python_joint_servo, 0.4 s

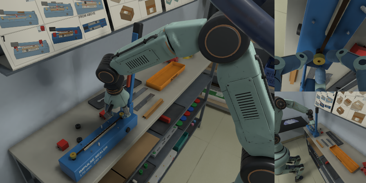R joints -9 13 100 -22 56 33, 475 2 938, 9 -27 -96, 97 -18 14, 25, tips 0 -21 146, 18 9 146, -18 11 146. Torso joints 165. Base. Camera 51 494 1489, 47 -68 -57, -82 -58 1
arm.servo_j([-0.156, 0.225, 1.739, -0.387, 0.974, 0.569])
arm.gripper.move(0.025)
arm.move_thumb(0.000, -0.021, 0.146)
arm.move_index(0.018, 0.009, 0.146)
arm.move_middle(-0.018, 0.011, 0.146)
torso.move(0.165)
base.move(0.000, 0.000, 0.000)

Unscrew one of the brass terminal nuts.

arm.servo_j([-0.129, 0.366, 1.504, -0.281, 1.254, 1.211])
arm.gripper.move(0.027)
arm.move_thumb(0.000, -0.022, 0.147)
arm.move_index(0.019, 0.010, 0.146)
arm.move_middle(-0.019, 0.011, 0.146)
